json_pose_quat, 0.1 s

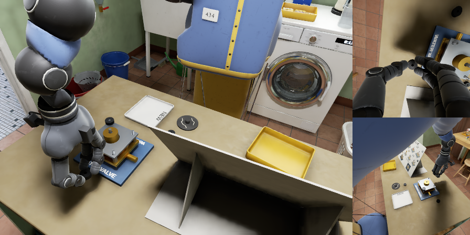R 861 -140 97, 0 -1 -100, -100 -6 1, 14, tips 0 -19 176, 15 17 177, -15 18 178. Camera 1090 160 552, -71 -25 -66, -36 93 3
{"arm": {"position": [0.861, -0.140, 0.097], "rotation": [0.005, 0.727, -0.686, 0.001], "gripper": 0.014, "thumb": [0.000, -0.019, 0.176], "index": [0.015, 0.017, 0.177], "middle": [-0.015, 0.018, 0.178]}}

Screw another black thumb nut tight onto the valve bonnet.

{"arm": {"position": [0.852, -0.138, 0.119], "rotation": [0.004, 0.864, -0.504, 0.001], "gripper": 0.000, "thumb": [0.000, -0.009, 0.172], "index": [0.015, 0.010, 0.175], "middle": [-0.015, 0.009, 0.175]}}
